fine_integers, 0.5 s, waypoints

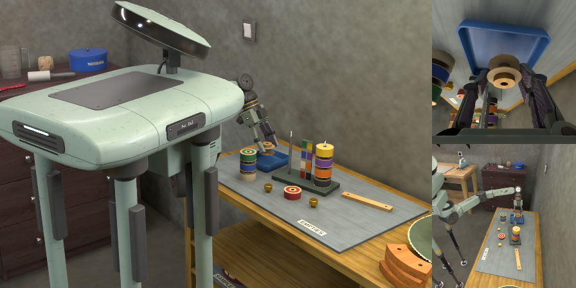R 817 146 81, -2 -51 -86, 100 -3 0, 55. Base. Camera -832 -916 866, 73 58 -37, 62 -79 0
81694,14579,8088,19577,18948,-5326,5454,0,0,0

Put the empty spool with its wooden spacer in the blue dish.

81577,14481,7171,19581,18958,-5256,5272,18,-6,0
